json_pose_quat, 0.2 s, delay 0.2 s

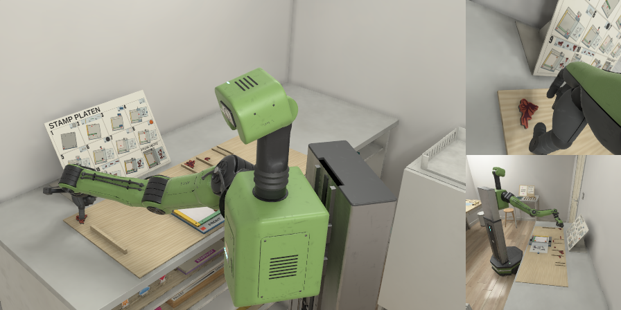R 459 -674 39, -6 -1 -100, -11 -99 2, 29, tips 16 17 107, 16 77 108, 7 43 74, -10 40 66. Base. Camera 322 838 1067, -20 -85 -49, -98 22 2
{"arm": {"position": [0.459, -0.674, 0.039], "rotation": [0.006, 0.998, -0.057, -0.032], "gripper": 0.029, "thumb": [0.016, 0.017, 0.107], "index": [0.016, 0.077, 0.108], "middle": [0.007, 0.043, 0.074], "ring": [-0.010, 0.040, 0.066]}, "base": [0.000, 0.000, 0.000]}

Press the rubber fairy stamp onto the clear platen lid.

{"arm": {"position": [0.469, -0.676, 0.007], "rotation": [-0.001, 0.999, -0.046, -0.008], "index": [0.016, 0.077, 0.107]}}
